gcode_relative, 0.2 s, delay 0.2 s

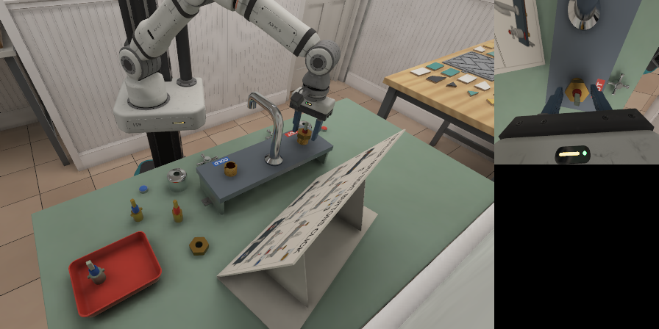R 468 505 933, 0 0 -100, -72 -69 0, 53. Camera 1096 201 1414, -72 15 -68, 16 99 5

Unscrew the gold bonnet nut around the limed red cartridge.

G91 G1 X0.2 Y-0.1 Z-0.1 A0.0 B0.0 C-23.0 S53.2
